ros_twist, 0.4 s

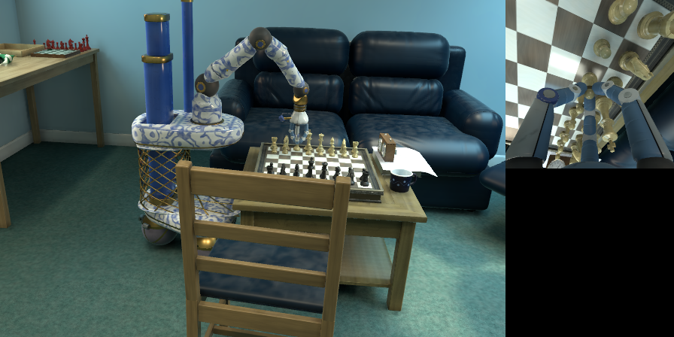R 491 58 119, 0 1 -100, 14 99 1, 10, tips 0 -13 146, 11 6 147, -11 6 147. Base. Camera 471 -2176 839, -8 93 -36, 99 10 3

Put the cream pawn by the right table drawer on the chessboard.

twist: {linear: {x: -0.002, y: 0.005, z: -0.044}, angular: {x: 0.00, y: 0.00, z: 0.20}}
gripper: {position: 0.000}
thumb: {thumb_x: 0.000, thumb_y: -0.001, thumb_z: 0.000}
index: {index_x: 0.006, index_y: 0.000, index_z: 0.003}
middle: {middle_x: -0.005, middle_y: 0.002, middle_z: 0.002}
cmd_vel: {linear: {x: 0.000, y: 0.000}, angular: {z: 0.000}}
